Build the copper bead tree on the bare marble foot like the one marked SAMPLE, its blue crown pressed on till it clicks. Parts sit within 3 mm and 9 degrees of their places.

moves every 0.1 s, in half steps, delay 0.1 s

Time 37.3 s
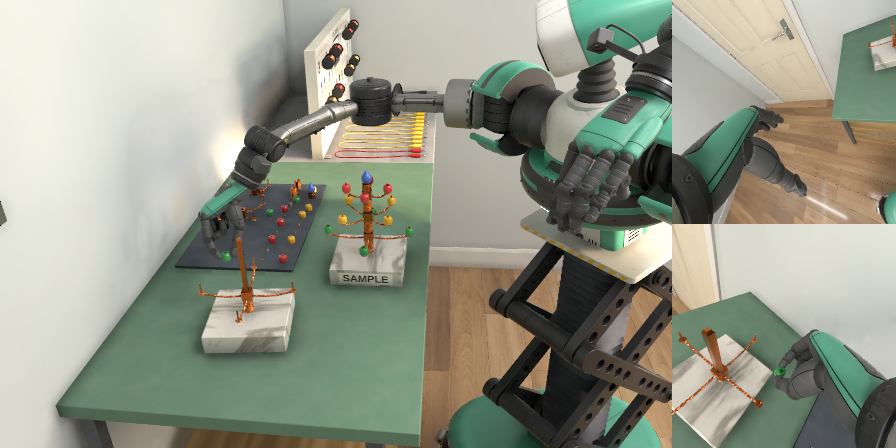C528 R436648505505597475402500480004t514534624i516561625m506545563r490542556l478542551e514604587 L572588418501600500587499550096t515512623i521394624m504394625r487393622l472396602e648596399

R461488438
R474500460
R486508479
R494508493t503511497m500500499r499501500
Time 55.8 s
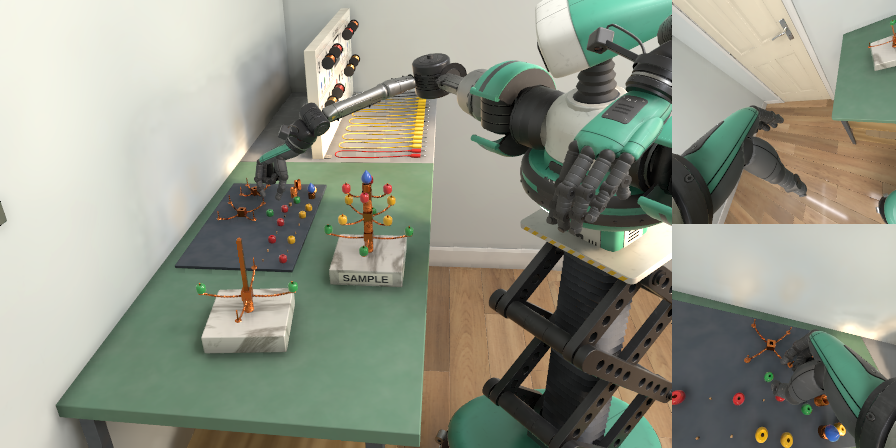C528 R450663600487597478412499548017t515525624i515569625m506544574r490540566l479539560e556604635 L572588418501600500587499550096t515512623i521394624m504394625r487393622l472396602e647596399

R496526495
R496534493
R495536491
R496532493
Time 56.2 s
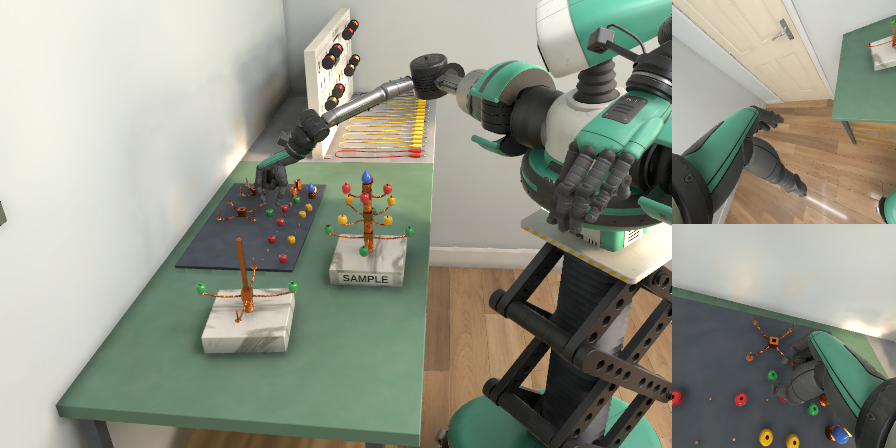C528 R450667599486597478413499549017t515525624i515569625m506544574r490540566l479539560e554604634 L572588418501600500587499550096t515512623i521394624m504394625r487393622l472396602e647596399

R496522495
R499510496
hold
hold
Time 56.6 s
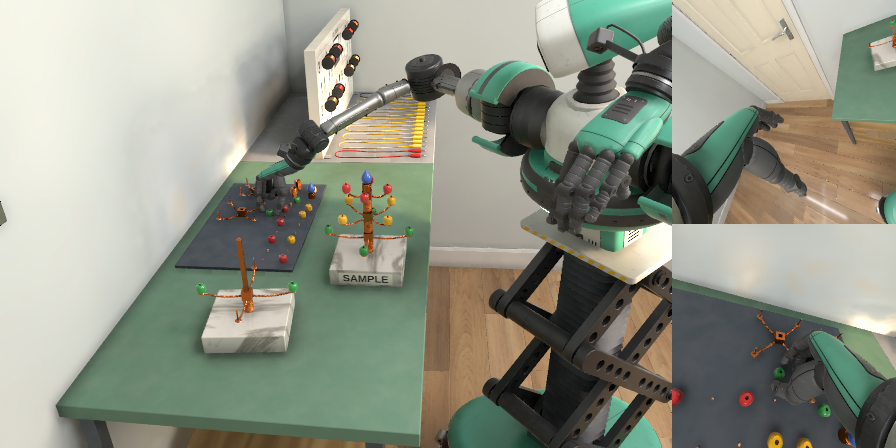C528 R449672598486597478413499549017t515525624i515569625m506544574r490540566l479539560e552604633 L572588418501600500587499550096t515512623i521394624m504394625r487393622l472396602e647596399

R501500502
Rt500503500i500498500
Rt500506500i500496500
R500502500
Rt500505500i500496500
Rt500504500i500496500
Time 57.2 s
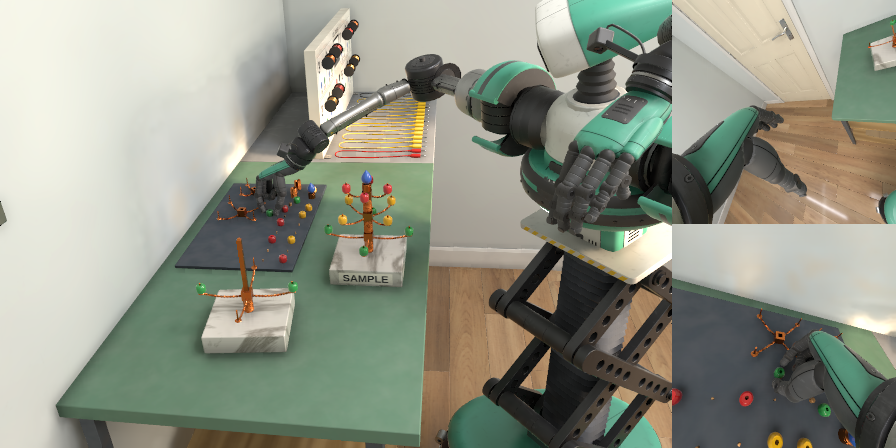C528 R449673598486597478413499549010t515530625i515566625m506544574r490540566l479539560e552604633 L572588418501600500587499550096t515512623i521394624m504394625r487393622l472396602e647596399

Rt500504500i500496500
Rt500505500i500496500
Rt500502499i500498499
R500496500t501506498i501494498m500500498r500500499l500500499
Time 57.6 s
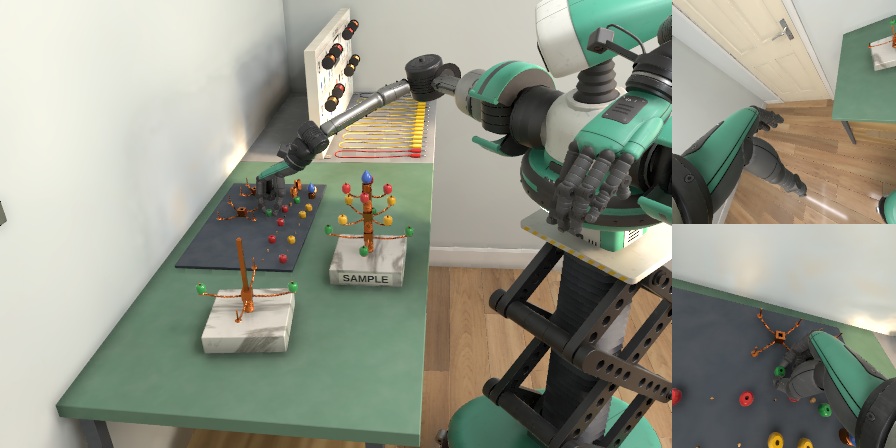C528 R449673598486597478413499549005t515533625i515563626m506544575r490540566l479539560e552604633 L572588418501600500587499550096t515512623i521394624m504394625r487393622l472396602e647596399

R500478500t501510497i502490497m500500497r500500497l500500497
R501458496t501511496i502490497m500500497l501500497
R501444475i501490497m500500497r500500497
R502440448t501511497m500500497r500500497l501501497
